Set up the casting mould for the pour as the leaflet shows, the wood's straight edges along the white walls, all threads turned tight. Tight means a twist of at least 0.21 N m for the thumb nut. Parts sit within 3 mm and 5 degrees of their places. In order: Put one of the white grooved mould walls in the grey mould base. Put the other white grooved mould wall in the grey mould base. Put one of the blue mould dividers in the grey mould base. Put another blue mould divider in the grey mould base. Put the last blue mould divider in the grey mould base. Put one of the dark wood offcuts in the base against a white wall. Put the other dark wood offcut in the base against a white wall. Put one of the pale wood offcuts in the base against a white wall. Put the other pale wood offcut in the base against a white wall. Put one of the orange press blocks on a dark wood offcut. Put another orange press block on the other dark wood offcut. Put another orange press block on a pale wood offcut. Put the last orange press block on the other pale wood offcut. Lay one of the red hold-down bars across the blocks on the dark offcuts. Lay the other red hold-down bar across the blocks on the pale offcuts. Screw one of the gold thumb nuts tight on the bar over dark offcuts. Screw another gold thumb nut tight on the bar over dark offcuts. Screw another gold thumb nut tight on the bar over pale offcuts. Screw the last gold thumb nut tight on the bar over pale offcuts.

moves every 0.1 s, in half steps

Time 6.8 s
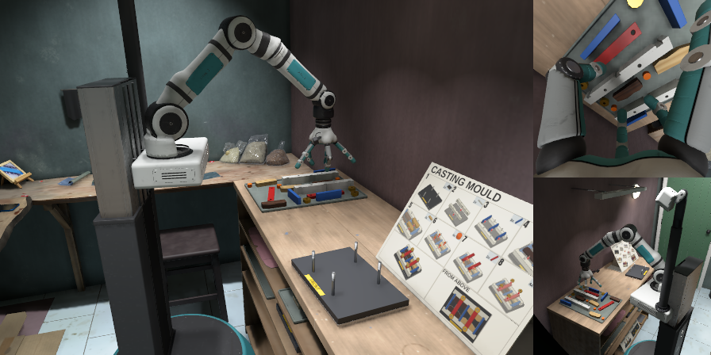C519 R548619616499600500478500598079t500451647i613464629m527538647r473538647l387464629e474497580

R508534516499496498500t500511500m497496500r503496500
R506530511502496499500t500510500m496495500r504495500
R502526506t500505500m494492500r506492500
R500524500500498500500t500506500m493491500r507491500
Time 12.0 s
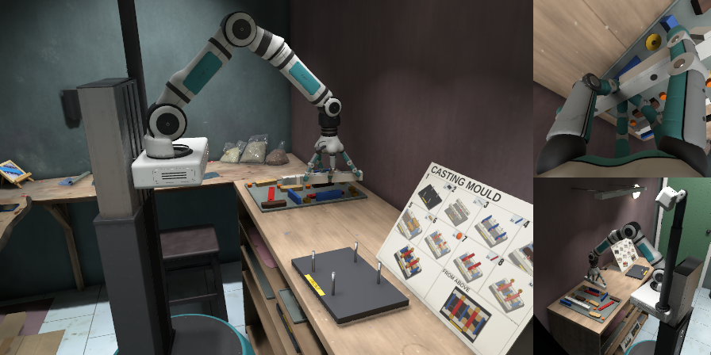C519 R551621592500600501492500600018t500483645i591470644m509514646r491514645l400467640e475494570

R504466375498534501500t500513493i498501501m494489494
R506472375500538500500r506490494
R506476373500540500500
R503480372498540501500
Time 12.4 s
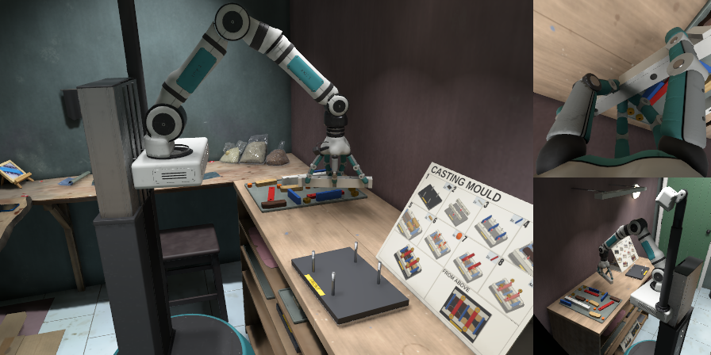C519 R552616564500600501521499598018t500482645i589471645m509513646r491513645l400467640e472490558

R506480373498542501500
R506482373498542501500
R506486373500542500500
R506488373500544500500
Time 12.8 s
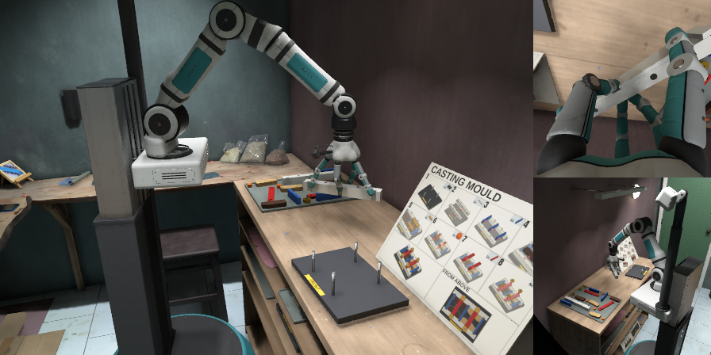C519 R553613536500600501551499586018t500482645i589471645m509513646r491513645l400467640e471489547

R505490371498544501500
R506490373497542499500
R504492373497540499500
R504496373500538500500
